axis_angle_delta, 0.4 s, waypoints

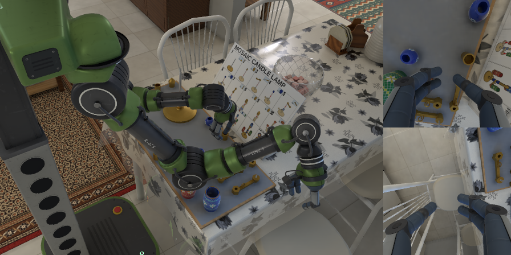R 513 -550 986, 1 0 -100, 18 98 0, 36, tips 0 -27 146, 12 26 147, -12 26 147. L 545 -130 861, 0 1 -100, 99 13 0, 19, tips 0 19 146, 12 -17 147, -12 -17 147. Base. Camera -105 -862 1892, 39 57 -72, 84 -54 3

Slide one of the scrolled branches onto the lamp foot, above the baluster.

right position: 0.0 0.0 0.0; gripper: 3.7; index: 0.0 0.1 0.0; middle: 0.0 0.1 0.0
left position: 4.9 -7.9 -2.8; rotation: -0.18 -0.01 -0.98 3.2; gripper: 1.9; thumb: 0.0 0.0 0.0; index: 0.0 0.0 0.0; middle: 0.0 0.0 0.0
base: 0.0 0.0 0.0
